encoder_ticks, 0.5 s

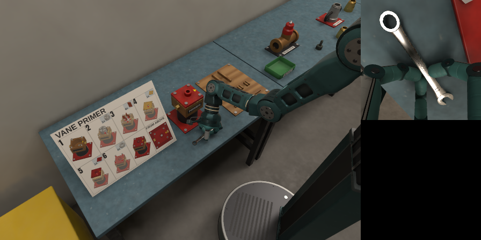R joints 26 18 59 34 -98 59, 421 -96 -7, 0 0 -100, 7 -100 0, 9, tips 0 -8 136, 18 11 137, -7 4 137. Torso joints 805. Base. Camera 288 567 950, 23 -57 -78, -93 -35 -2
2342,2249,2724,2440,933,2717,9,0,-8,136,18,11,137,-7,4,137,805,0,0,2048

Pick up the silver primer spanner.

2342,2233,2809,2448,876,2757,0,0,-6,134,13,7,135,-3,2,134,805,0,0,2048
